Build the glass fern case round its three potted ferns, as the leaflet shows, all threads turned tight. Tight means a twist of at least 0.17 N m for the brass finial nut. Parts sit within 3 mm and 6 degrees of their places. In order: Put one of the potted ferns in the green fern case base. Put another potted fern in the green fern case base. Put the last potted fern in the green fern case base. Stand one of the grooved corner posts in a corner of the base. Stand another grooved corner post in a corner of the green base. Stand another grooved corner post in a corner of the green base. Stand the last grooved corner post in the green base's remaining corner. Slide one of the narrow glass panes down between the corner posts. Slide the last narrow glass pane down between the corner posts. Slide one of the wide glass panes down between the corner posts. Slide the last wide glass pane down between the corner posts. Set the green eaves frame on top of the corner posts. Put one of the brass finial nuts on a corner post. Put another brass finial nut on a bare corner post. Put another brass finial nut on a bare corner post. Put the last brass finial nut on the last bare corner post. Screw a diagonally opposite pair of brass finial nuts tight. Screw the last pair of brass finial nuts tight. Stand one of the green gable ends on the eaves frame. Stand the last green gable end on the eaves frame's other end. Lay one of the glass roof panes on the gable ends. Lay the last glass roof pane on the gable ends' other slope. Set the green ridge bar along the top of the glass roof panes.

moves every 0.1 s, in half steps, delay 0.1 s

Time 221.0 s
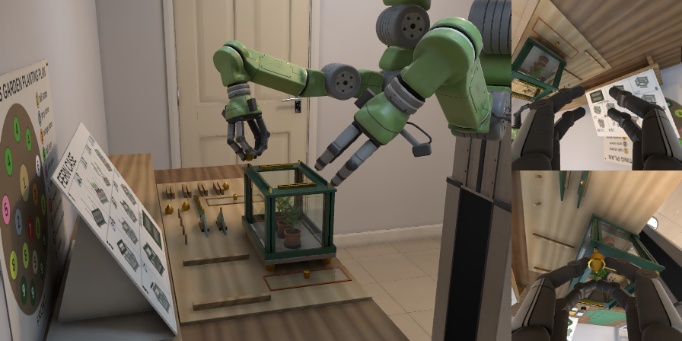C516 R497580570521594473578500562017t519484646i518517646m482506642r482494642e558538604 L532559457443577528456500410034t518525646i518475647m482475647r482525647e609543496

hold
hold
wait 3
R501502502
R501506502
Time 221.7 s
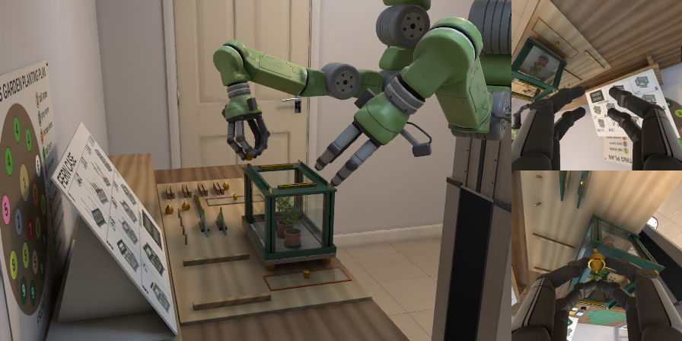C516 R497581570521594473578500562017t519484646i518517646m482506642r482494642e557538604 L532559457443577528456500410034t518525646i518475647m482475647r482525647e609543496

R500506503
R500508503
R501510502
R501510502
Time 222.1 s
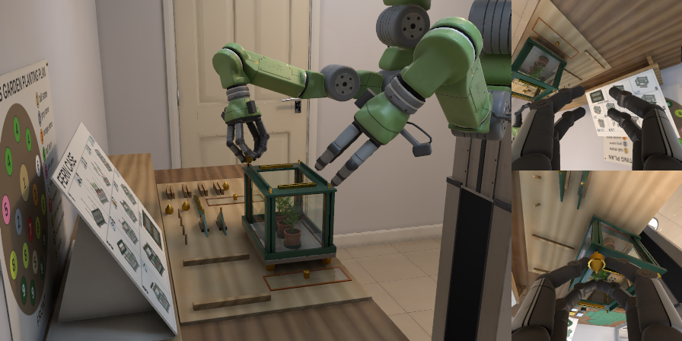C516 R497583570521594473578500562017t519484646i518517646m482506642r482494642e557539604 L532559457443577528456500410034t518525646i518475647m482475647r482525647e609543496

R503510500
R503510500500502500500
R501506502500514500500
R500500500500528500500t499514494i501480491m500490495r500510495e509518506
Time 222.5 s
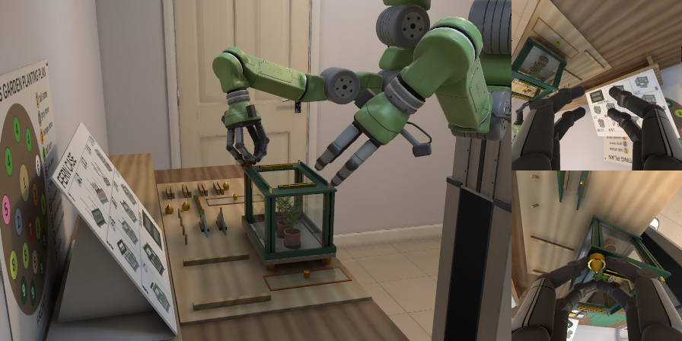C516 R496585570520594472581500559017t519484646i518517646m482506642r482494642e558542605 L532559457443577528456500410034t518525646i518475647m482475647r482525647e609543496

R498500501500544500500t499517492i501475489m500486493r500514493
R497500500500558500500t500514494i501479491m500490495r500510495
R496500501500572500500t500513494i501481492m500492496r500508496
R496500501498578501500t501515493i501478490m500488494r500511494
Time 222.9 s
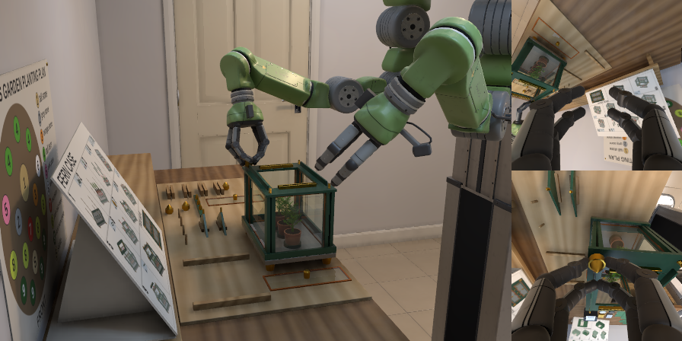C516 R495585569507594467598500521017t518484646i518517646m482506642r482494642e562550606 L532559457443577528456500410034t518525646i518475647m482475647r482525647e609544496

R494500502498580501500t500518492i501473488m500484492r500515492
R495500503500580500500t500522489i501469484m500480488r500520488
R495500503499574498500t500525487i501465481m500476485r500524485
R495500503499564498500t501528485i501462478m500473482r500527482
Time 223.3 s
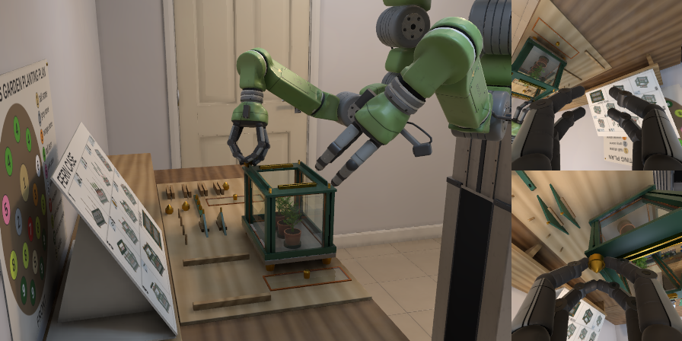C516 R493585569487594468593500464016t518484646i518516645m482505642r482495642e568560606 L532559457443577528456500410034t518525646i518475647m482475647r482525647e609544496

R498500504500540500500t501529484i501461476m500472481r500528481
Rt500526486i501464479m500475484r500525484
Rt500520490i501472486m500483490r500517490
Rt500514494i501480492m500491495r500509496
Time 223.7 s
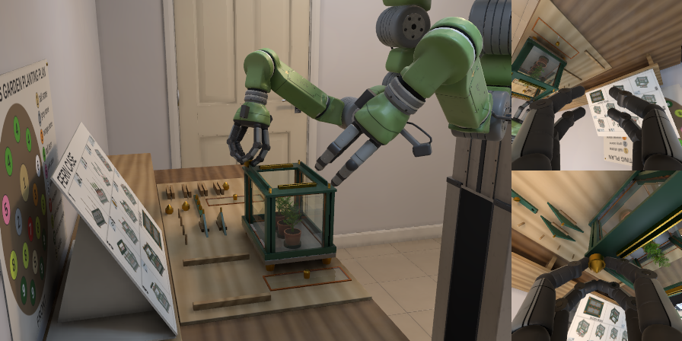C516 R492585570482594471585500448017t518484646i518517646m482506642r482494642e569562606 L532559457443577528456500410034t518525646i518475647m482475647r482525647e609544496

Rt500509497i501487496m500495498r500505498
Rt500503499i500495499m500497499r500502499
Rt500500499i500499500m500499500r500500499
Rt500499500i500500499m500500499
Rt500499500i500501500m500501500r500499500
Rt500499500i500502500m500502500r500499500
Rt500495500i500505500m500507501r500493501
Rt500494500i500506500m500512502r500488502
Rt500496500i500504500m500512503r500488503
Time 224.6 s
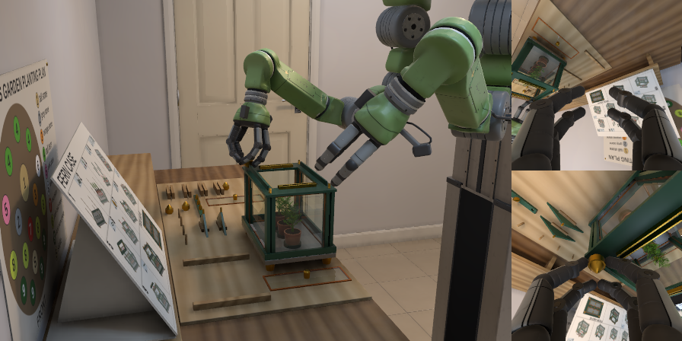C516 R492585570482594471585500448024t518480646i518521646m482509643r482491642e569562606 L532559457443577528456500410034t518525646i518475647m482475647r482525647e609544496

Ri500501501m500509503r500491503
Rm500506501r500494502
Rt500500501m500504501
hold
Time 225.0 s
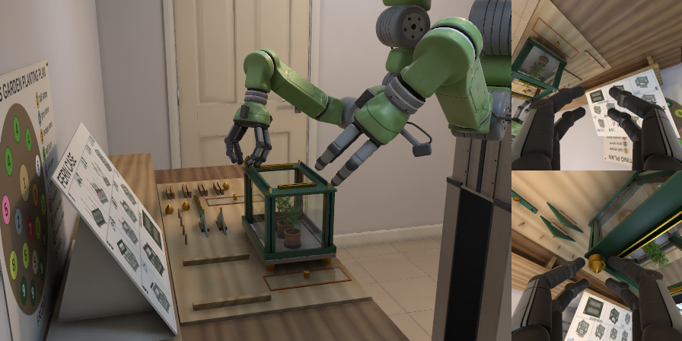C516 R492585570482594471585500448032t518476646i518524647m482523646r482478646e569562606 L532559457443577528456500410034t518525646i518475647m482475647r482525647e609544496

hold
R501494502
R501472502
R503450500
R504444502
